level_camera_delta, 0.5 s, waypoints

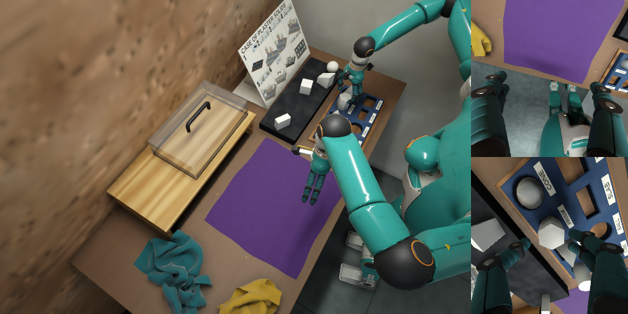R 423 1014 901, -2 100 -1, 46 0 -89, 59, tips 0 -39 145, 12 37 146, -12 38 147. L 200 824 419, 0 100 0, 35 0 94, 126, tips 0 75 145, 12 -74 147, -12 -74 147. Base. Camera 1121, -3 86 51, 100 4 0

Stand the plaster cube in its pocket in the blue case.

R450480530500469499501t500500500i500500500m500500500 L501501500500501500500 B500500500
